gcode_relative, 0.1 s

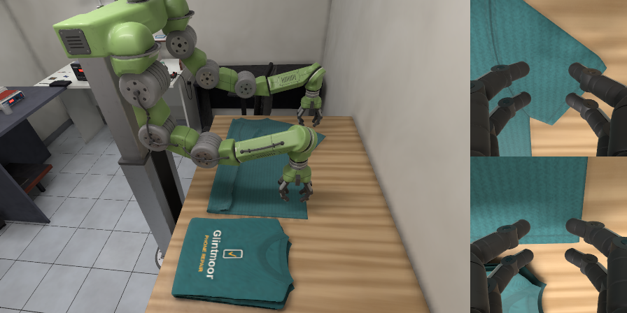R 534 -226 81, 0 0 -100, 100 -2 0, 35, tips 18 -26 146, 18 26 146, -18 26 146, -18 -26 147. L 635 260 81, 0 0 -100, 100 -2 0, 39, tips 19 28 147, 18 -28 147, -18 -27 147, -18 28 147. Base. Camera 437 -873 809, -13 76 -64, 99 11 -7

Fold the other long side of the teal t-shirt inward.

T1 G91 G1 X0.7 Y-0.5 Z-2.3 A0.0 B0.0 C0.0 S35.2
T2 G91 G1 X3.1 Y-0.9 Z-3.1 A0.0 B0.0 C0.0 S31.9
T2 M100 (thumb) 0.0 -2.0 -1.0
T2 M100 (index) 0.0 4.0 -1.0
T2 M100 (middle) 0.0 3.0 -1.0
T2 M100 (ring) 0.0 -4.0 -1.0
